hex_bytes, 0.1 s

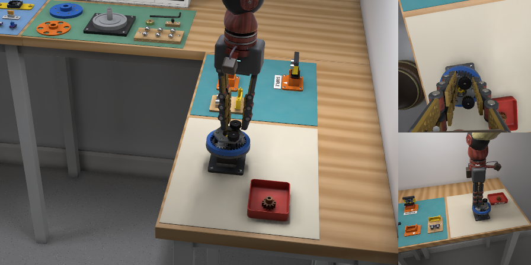R 90 745 1171, 0 100 1, 97 0 -25, 28. Camera 849, 1 56 83, 100 -2 0

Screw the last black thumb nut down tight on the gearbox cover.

8008008008097FF660E2C
